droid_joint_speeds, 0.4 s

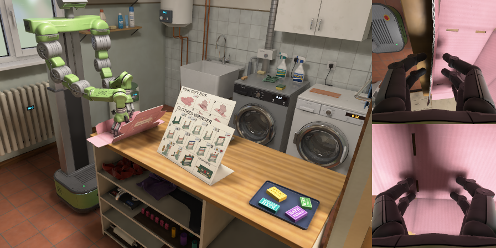R joints -13 24 30 43 41 -120 -36, 604 -74 867, 2 0 -100, 0 100 0, 85, tips 19 -48 147, 18 52 146, -18 44 147, -18 -51 146. L joints -15 -5 37 87 61 -140 -111, 491 58 913, 14 -15 -98, 99 -4 14, 31, tips 18 24 147, 18 -23 146, -18 -25 147, -18 25 147. Torso joints 746. Base. Camera 1943 -1141 1739, -56 71 -43, 78 63 4

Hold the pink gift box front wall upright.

[0.00, 0.00, 0.00, 0.00, 0.00, 0.00, 0.00, 0.35, 0.000, 0.000, 0.000, 0.000, 0.003, -0.002, 0.000, 0.000, 0.000, 0.000, -0.002, 0.002, -0.01, -0.14, 0.02, 0.12, 0.01, 0.02, -0.01, 0.75, 0.000, 0.000, 0.000, 0.000, 0.000, 0.000, 0.000, 0.000, 0.000, 0.000, -0.003, 0.000, 0.000, 0.000, 0.000, 0.000]
